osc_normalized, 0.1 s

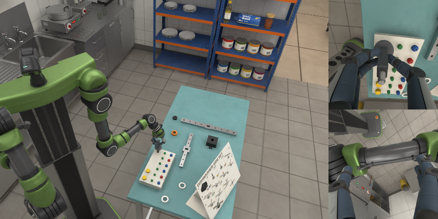R 253 -201 1659, 0 0 -100, 100 0 0, 126, tips 0 -75 146, 12 74 147, -12 74 147. L 114 610 978, 0 0 -100, 87 49 0, 10, tips 0 14 145, 12 -14 146, -12 -13 147. Base. Camera 1049 -198 2451, -54 50 -68, 65 76 3

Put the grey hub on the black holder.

[0.000, 0.000, 0.000, 0.000, 0.000, 0.000, -1.00, 0.000, 0.000, 0.000, 0.000, 0.000, 0.000, 0.000, 0.000, 0.000, 0.080, 0.046, 0.062, 0.001, 0.000, 0.029, 1.00, 0.000, 0.000, 0.000, 0.000, 0.000, 0.000, 0.000, 0.000, 0.000, 0.000, 0.000, 0.000]
